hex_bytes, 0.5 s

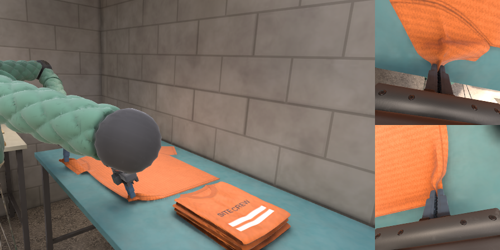R -191 505 959, 23 95 21, 66 0 -75, 4. L -571 487 1247, -4 100 -4, 66 0 -75, 4. Base. Camera 1343, 1 22 98, 100 -6 0

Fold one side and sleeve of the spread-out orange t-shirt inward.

9127FE72280566C7FCFBB9A98045868017037FCFB3800800800
